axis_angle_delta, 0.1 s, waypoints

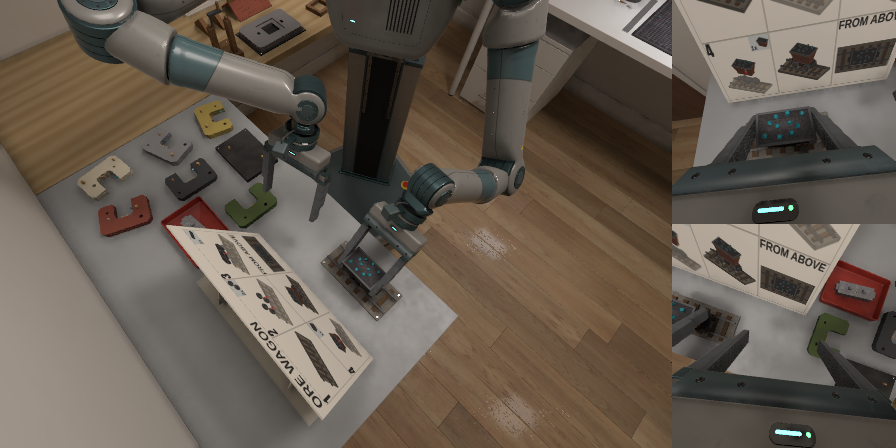R 515 -97 122, 32 -10 -94, -30 -95 0, 128. L 626 106 76, 58 -34 -74, -50 -87 0, 91. Base. Camera 879 108 832, -43 -11 -90, -29 96 3

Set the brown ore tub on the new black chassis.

right position: 0.0 0.0 0.0; rotation: 0.11 0.21 -0.97 0.8
left position: 0.0 0.0 -0.1; rotation: -0.06 0.71 -0.70 0.1; gripper: 12.8
base: 0.0 0.0 0.0
